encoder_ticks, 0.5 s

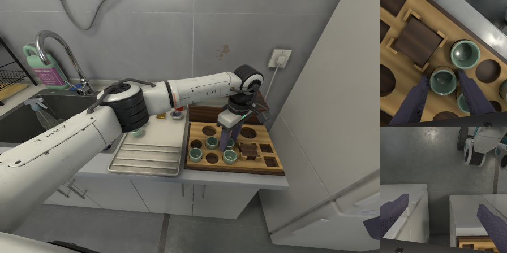R joints 6 109 19 135 121 -93 48, 270 -320 1000, 0 0 -100, 0 100 0, 128. L joints 84 -2 -83 57 -100 92 -66, 530 -37 840, 1 1 -100, -81 58 0, 55. Torso joints 298. Base. Camera 150 19 1272, 70 17 -69, 23 -97 0
2116,3293,2263,3585,3427,992,2597,128,2999,2020,1099,2700,911,3099,1293,55,298,0,0,2048

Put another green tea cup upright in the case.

2113,3294,2263,3586,3426,995,2598,128,3044,2077,1138,2762,941,3159,1291,58,300,0,0,2048
